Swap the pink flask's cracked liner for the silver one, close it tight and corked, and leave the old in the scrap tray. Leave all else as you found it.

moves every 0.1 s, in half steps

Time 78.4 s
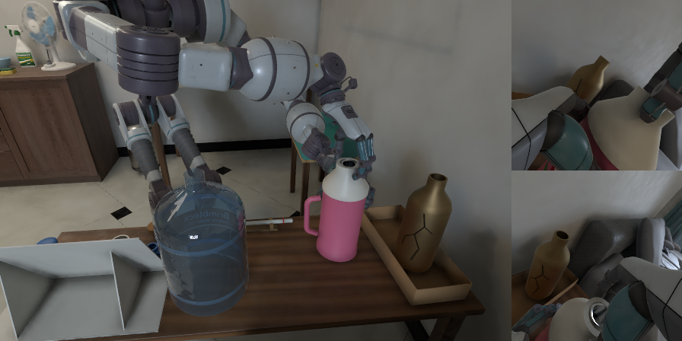C530 R557600424499600499540499408074t521511653i530605655m506605654e444527399 L560630429473533410404500529111t521509653i530379655m506379655e530594596

R498500501504386499500
R498500501504392499500e422480446
R499500498503406497500
R499498496503420497500
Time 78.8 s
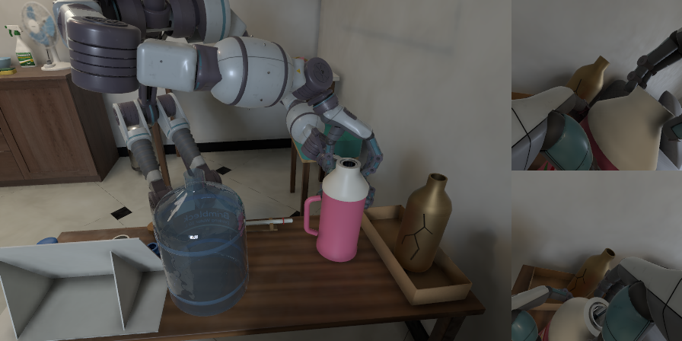C530 R557599424499600499592500461074t521511653i530605655m506605654e430522388 L560630429473533410404500529111t521510653i529379655m506379655e529594596

R499502498504430499500e470490482
R501502496504434499500t500503500i500498500m500498500
R501502498504440499500t500506500i500495500m500495500e494482495
R503498495504442499500
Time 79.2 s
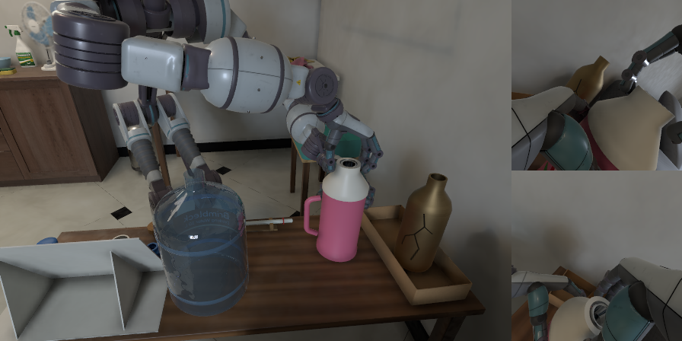C530 R557600424500600499599500514067t522515653i530602655m506602654e426520386 L560630429473533410404500529111t521510653i529379655m506379655e530594597

R503498497502444499500t500505500i500495500m500495500
R501502498502444501500t500504500i500495500m500495500
R502502499502444501500t500504500i500495500m500495500
R502500499502452499500t499498500i500495500m500495500
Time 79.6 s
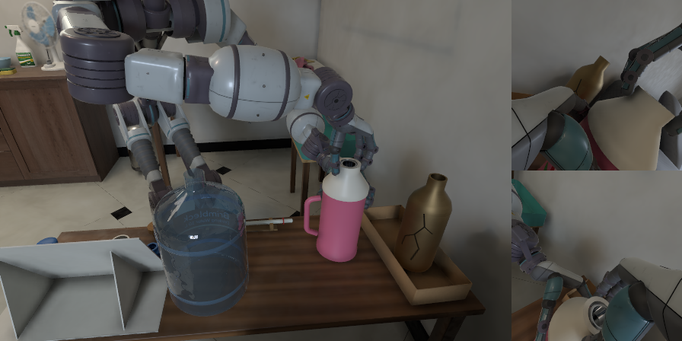C530 R557600424500600500586500552059t523517653i530597655m506596654e427526387 L560630429473533410404500529110t522510653i529379655m506379655e529594596

R502500499502472499500i499500500m500495500
Rt499499500i500501500m500495500
R500500500501498502500t500503500i500498500m501500500
Rt501518498i500488498m500496498
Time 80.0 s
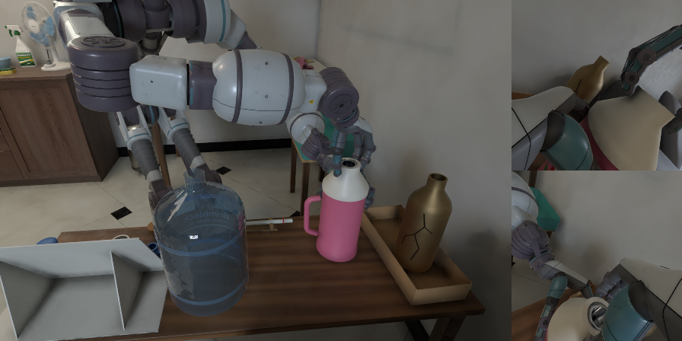C530 R557600424500600501581499559059t522516653i530596655m506594655e428530388 L560630429473533410404500529111t522510653i529379655m506379655e529594596

R500500500t502531494i500480496m500491497
Rt502537492i500476495m500488497
hold
Rt503537492i499475495m501487497
R500500500500504500500
R500500500500516500500e494480493
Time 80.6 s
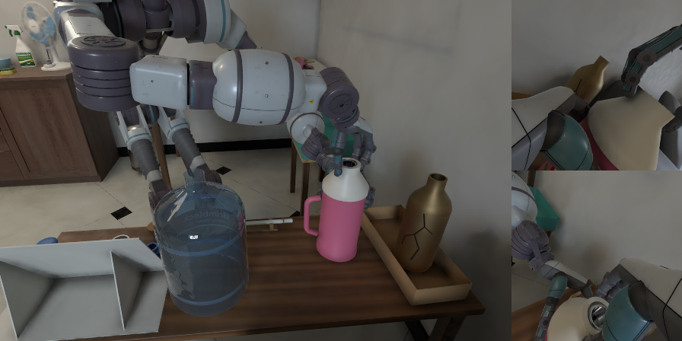C530 R557600424500600501582500557055t521518653i530594655m506592654e428530388 L560630429473533410404500529111t522510653i529379655m506379655e529594596

R500502500500532500500
R498502499500544500500
R498502499500552500500
R498502501500556500500e491470492
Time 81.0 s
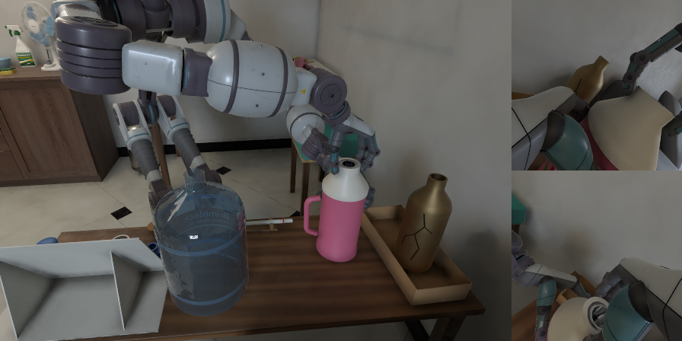C530 R557600424500600501596500528055t521518653i530594655m506592654e426522386 L559630429473533410404500529110t522510653i529379655m506379655e529594596

R499502502500560500500e488512495
R501500502499560498500e487554500
R500500500499564498500e494580508
R500500500500576500500
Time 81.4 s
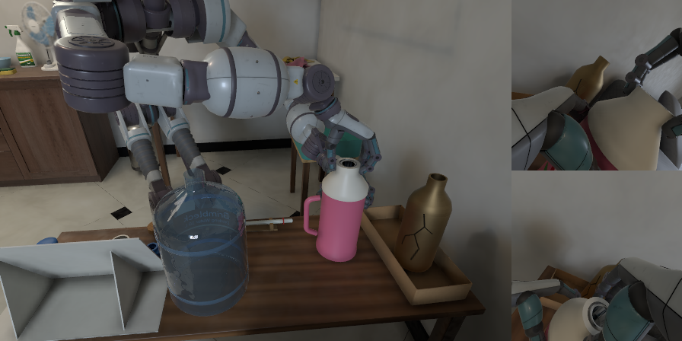C530 R557600424500600501599500484055t520518653i530594655m506592654e424530386 L559630429472533410404500529111t522510653i529379655m506379655e530594597

R500500500498586501500
R501500502498594501500t506538491
R501500502498600501500e563524544
R501500502498602501500
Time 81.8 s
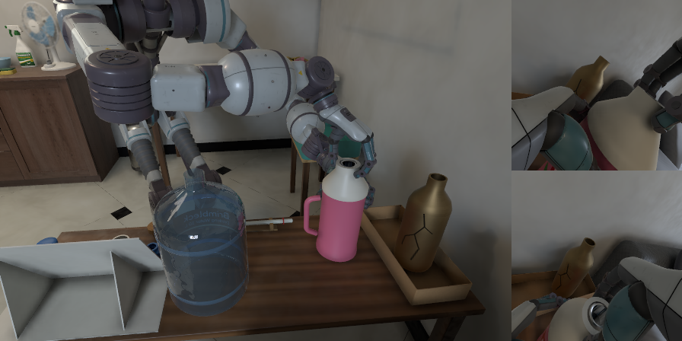C530 R557600423501600501567500426055t521518653i530594655m506592654e432537392 L560630429472533410404500529111t522510653i529379655m506379655e529594597

R501500504499600502500e581518562
R501500504499594502500
R501500504497584503500e574518566
R499500504499568502500e559502553
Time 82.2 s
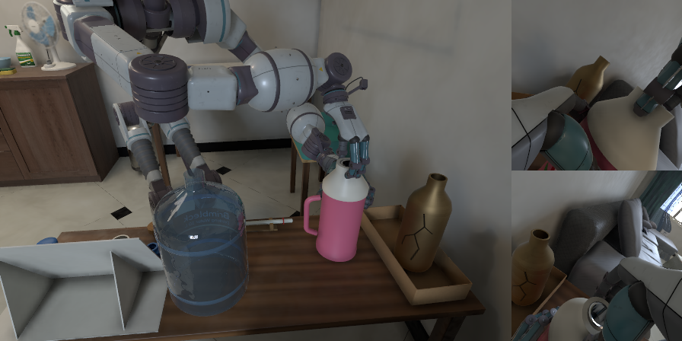C530 R557600424501600500511500401055t521519653i530594655m506592654e446541404 L560630429472533410404500529111t522510653i529379655m506380655e530594597

R501500504499552502500e547480538
R501500502499538502500
R501500502501532502500e531494528
R501500502501532502500e528488525
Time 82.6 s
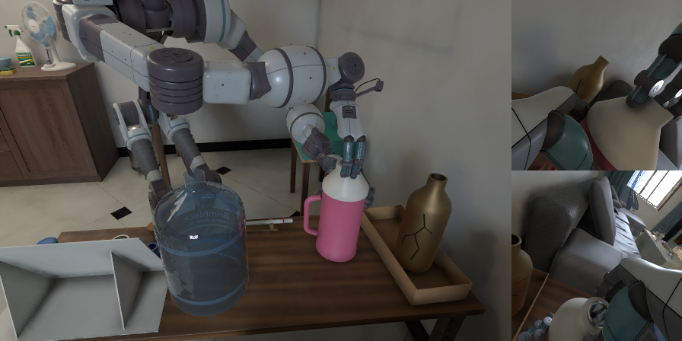C530 R557600424501600500484500401055t521519653i530594655m506592654e453539410 L560630429472533410404500529110t522510653i529379655m506379655e530594597

R501500502501532502500e530480524
R501500504501532502500
R501500502501530502500
R501500502502526501500t508538491e519498522
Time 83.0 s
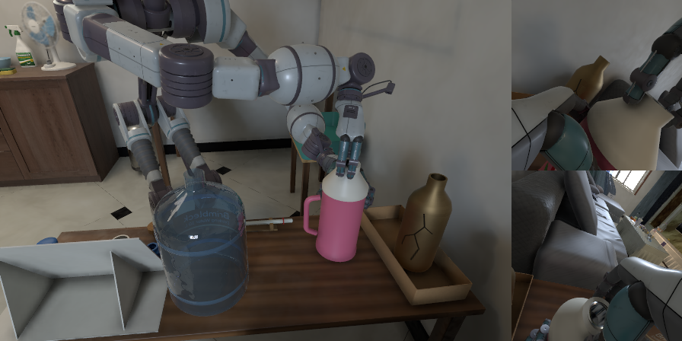C530 R557600424500600499463499407055t519519653i531594655m506593654e458538415 L560630429472533410404500530110t522510653i529379655m506380655e530594597

R501500502502524499500e518490518
R501500502500522500500
R501500504501522502500
R501500504502522501500e516494518
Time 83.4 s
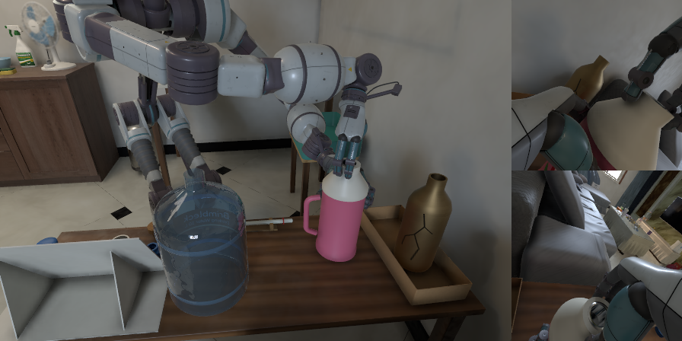C530 R557600424500600499450499413055t518519653i531594655m506593654e461537419 L560630429471533410405500530110t522510653i529379655m506380655e530593597

R501500502502522499500t511537491i498475494e517484514
R501502502502522499500e517482514
R501500502502522501500e515484516
R501500502502518501500t513538491
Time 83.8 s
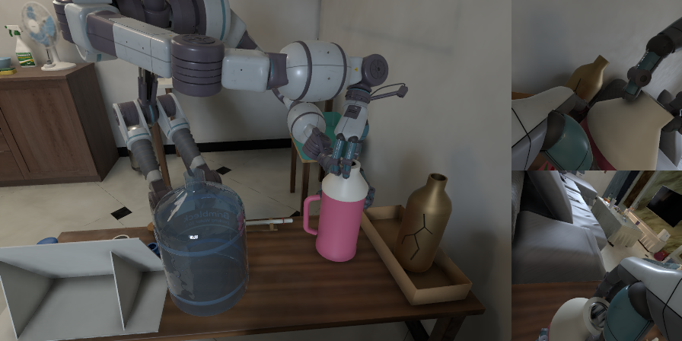C530 R557600424500600499440499420055t517519653i530594655m506594654e464533421 L560630429471533410405499531110t521510653i529379655m506379655e530593597

R501500502502512499500
R501500502502510499500e509494508
R501502502502510499500t515538491
R501500504502512501500
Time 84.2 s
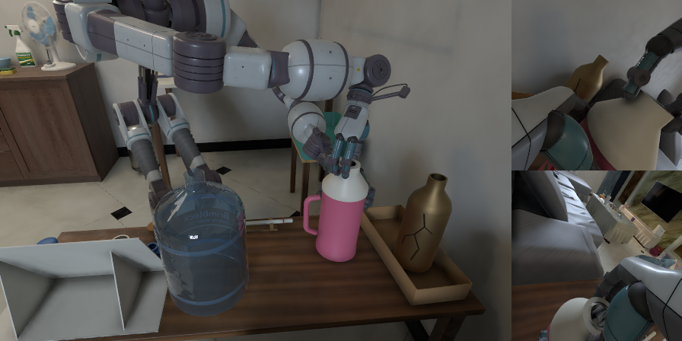C530 R557600424501600499436500423055t518519653i530594655m506594654e465532422 L560630429471533410405499531110t521510653i530379655m506379655e531593597

R501500504502512501500e510496512 L500500500499494498500
R501500502500512500500
R501500502500512500500
R501500502502512499500t516538491m499486496e507496508
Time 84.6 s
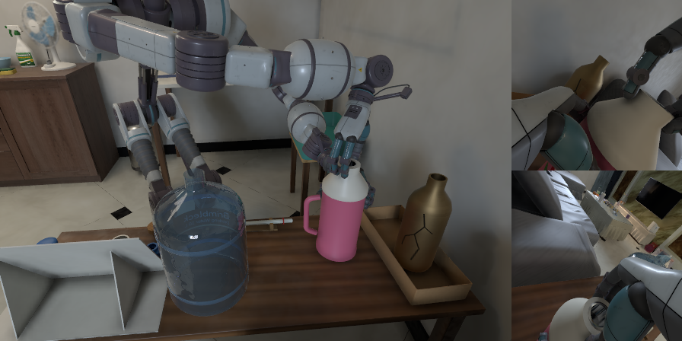C530 R557600424500600499433499426055t518519653i530594655m506594654e466531423 L560630429471533410405500530110t521510653i530379655m506379655e530593597

R501500502502510501500
R501500502502510499500
R501500502502512499500e507498508
R501500502502512499500
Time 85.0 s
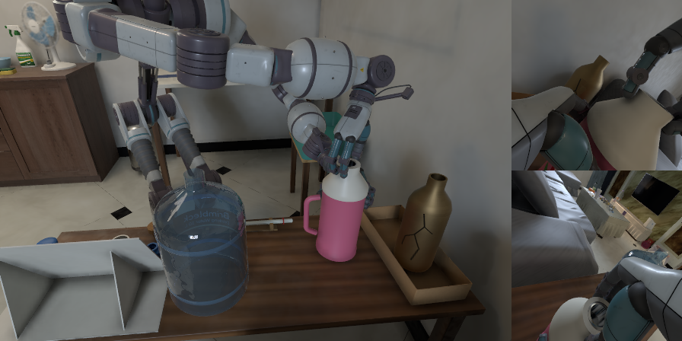C530 R557600424501600499430500429055t519519653i530594655m505593654e466530424 L560630429471533410405499531110t521510653i530379655m506379655e530593597

R502500501501512502500
R501500502501512502500t517538490m500486497e508496512
R501500502502512499500
R500500500500498500500 L500500500500500500500
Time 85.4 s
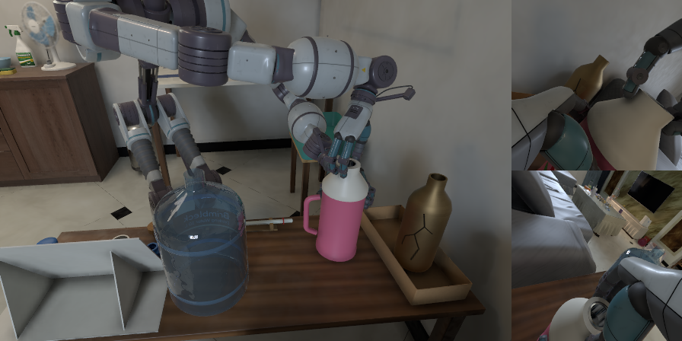C530 R557600424500600499428500431055t518519653i531594655m505594655e467529425 L560630430470533410405499531110t521510653i530379655m506379655e531593597

hold
hold
hold
hold
R502500499t509522497i499486498m500493499
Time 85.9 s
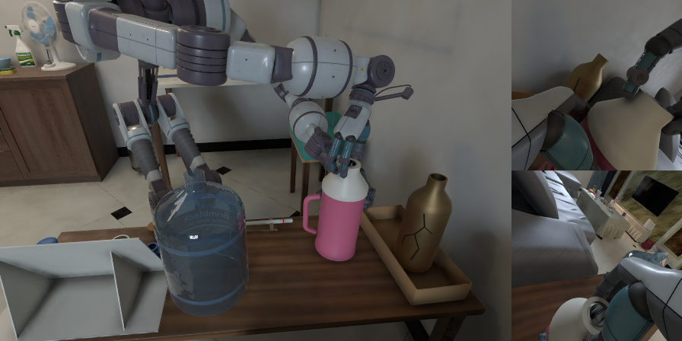C530 R556600424500600498430499428054t521519653i530595655m505593654e467529424 L560630430468533411406498533110t521510653i530379655m506379655e532591597

Rt501502500i500499500m500499500
R502500499t500499500i500501500m500501500
hold
Rt502500500i500501500
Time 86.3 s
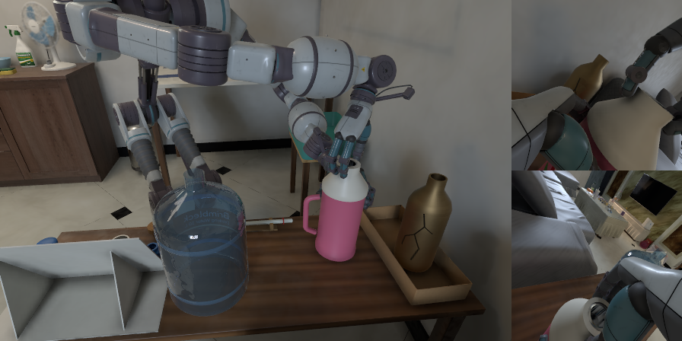C530 R557600424500600498429499430059t519516653i531597655m505595655e467529424 L559630429470533411405499532110t522510653i529379655m506380655e532592597

R501496502t502500500m500501500
R500482500t502496500i500504500m500504500
R498462501500498500500t502497500i500504500m500505500e497470490
R490438503500484500500t501496500i499507500m501507500e490448472
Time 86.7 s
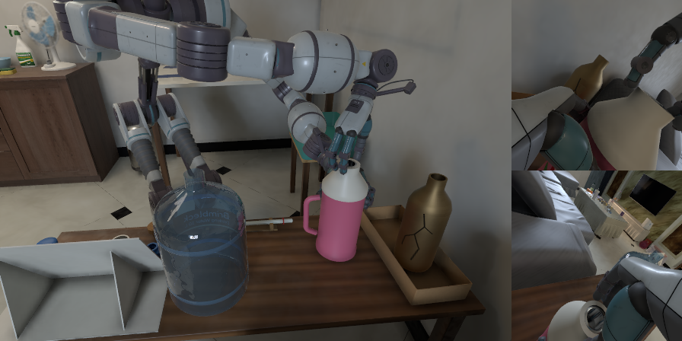C530 R557595424500600498430499429066t522513653i531601655m505599655e467526424 L560630429470533410405499531110t521510653i530379655m506380655e531593597

R481428506499466502500t500495500i499508500m501507500e472438454
R457448509495444506500i500505500m501506500e451444431
R437474512493428506500t500498500e432458418
R420498517491420505500e418474412
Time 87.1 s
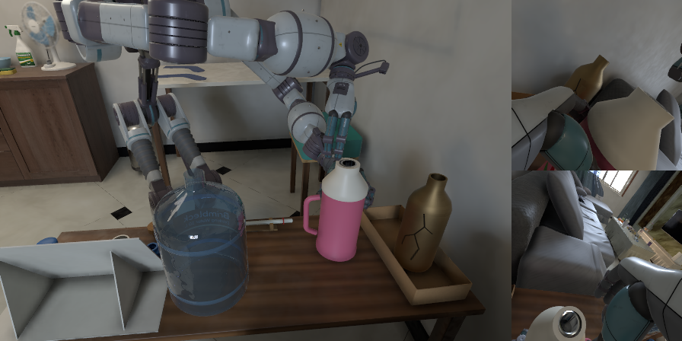C530 R547586426499600494465494406077t522509653i530607655m506606655e458515411 L560630430471533410405499531110t521510653i529379655m506380655e531593597

R409508518489418505500e410486414
R396520522487416504500e402484416
R384528524488414501500e387470414 Lt502466505i500527502m499514500
R376532524489412499500e376462418
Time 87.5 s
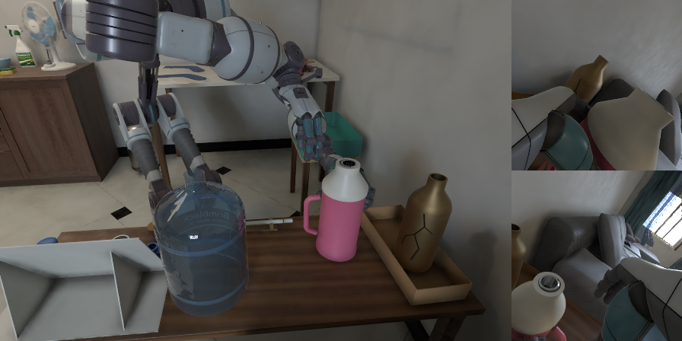C530 R525590429504599484525483405077t522509653i530607655m506606655e438510393 L560630430470533410405499531111t521511653i529380655m505380655e530593597

R369538524491416498500e372468427
R371542523493420496500e363476432
R373544521495424497500e355484439
R372546519499428498500e345490448
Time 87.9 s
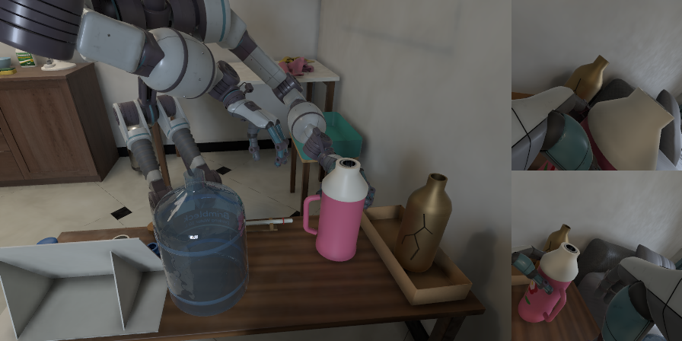C530 R500598433516597483572476435077t522509653i530607655m506606655e411505379 L560630430470533410405500531111t521511653i529380655m505380655e530593597

R373546516501432498500e335496457
R375548514502436499500e330500467
R377550513502438501500e329500479
R378552511503440503500e328496490
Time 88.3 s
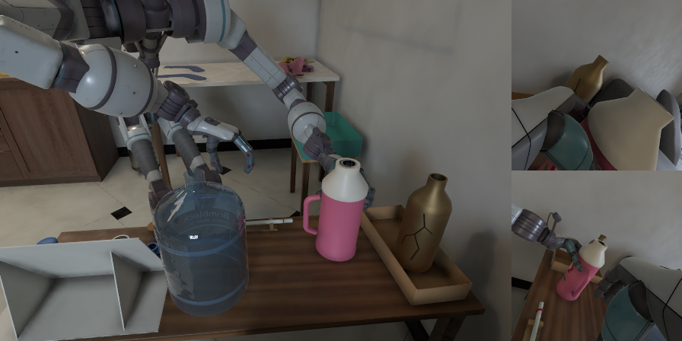C530 R478607437522597490592476468077t522509653i530607655m506606655e378505372 L560630430470533410405500531111t522511653i529380655m505380655e530593597

R378554509504442505500e343492505
R379556508504444507500e343500513
R383556507503448510500e342518522
R393554504503454510500e364522527
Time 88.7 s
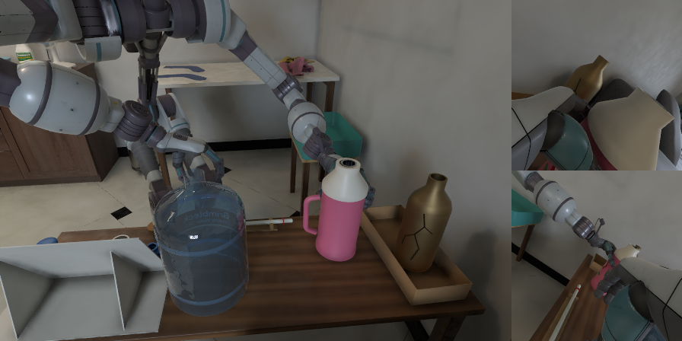C530 R453617440520598499598480507077t522509653i530607655m506606655e345506373 L560630430470533410405500531111t522511653i529380655m505380655e531593597

R409548502501460510500e400518527
R425542501501466510500e426514524
R438538502501474510500e439516520
R448532499500478508500e453510516
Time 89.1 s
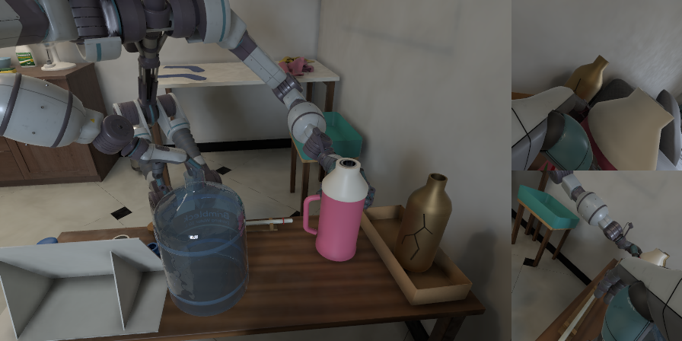C530 R435627441514599504593486533077t522509653i530607655m506606655e326510379 L560630430471533410405500531111t522511653i529380655m505380655e530593597

R451532498498480507500e467510514
R454530499498482507500e472508512
R454530499498482507500e475512514
R452532501496480507500e474512512
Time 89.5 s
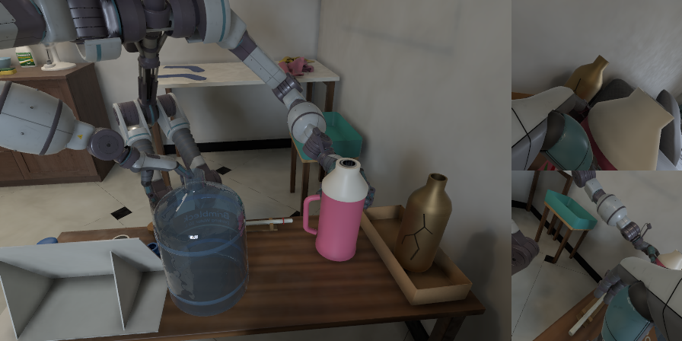C530 R426632441510599504589490544077t522509653i530607655m506606655e319513382 L560630430471533410405500531111t522511653i529380655m505380655e530593597

R447536503497478509500e472514512
R441546505495474510500e478518511
R432558503495470510500e486520508
R438562504494472508500e497526505
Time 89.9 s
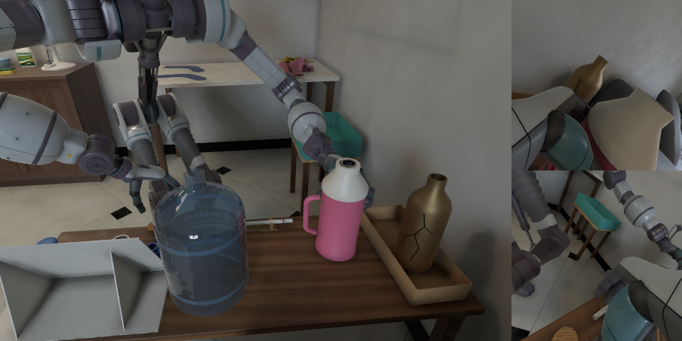C530 R411643442502600501579497562077t522509653i530607655m506606655e314517384 L560630430471533410405500531111t522511653i529380655m505380655e530593597

R459554502495478506500e502524499
R482538501497486503500e510522497
Re508512498 Lt500466505m501514500
R500504500
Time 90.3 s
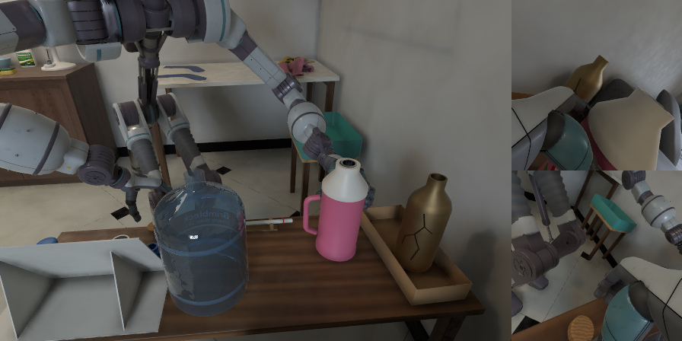C530 R408650442501600499573500568077t522509653i530607655m506606655e315521384 L560630430471533410405500531111t521511653i530380655m506380655e530593597

hold
R500500500
R500506500501500502500t500504500i499498500m500497500e502506499
R498520501501496502500t500506500i499496500m500495500e500518500
R498534501m500495500e504530501
